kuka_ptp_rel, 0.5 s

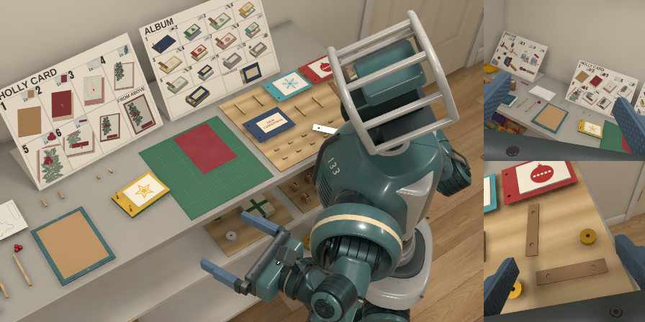R joints -47 -7 76 127 -125 53 -14, 76 -591 884, 51 -56 -65, -74 -68 0, 104. L joints 8 60 78 138 -76 87 18, 272 359 1327, 93 -35 -7, -35 -94 1, 110. Torso joints 413. Base. Camera 100 991 2287, 15 -64 -75, -97 -24 1

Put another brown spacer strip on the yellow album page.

R: PTP_REL {A1 0.10, A2 -0.93, A3 -3.95, A4 -4.18, A5 -0.13, A6 -5.28, A7 -3.73}
L: PTP_REL {A1 0.02, A2 0.20, A3 -0.02, A4 -0.11, A5 0.01, A6 -0.05, A7 0.08}
SET_torso({t1 -0.9})
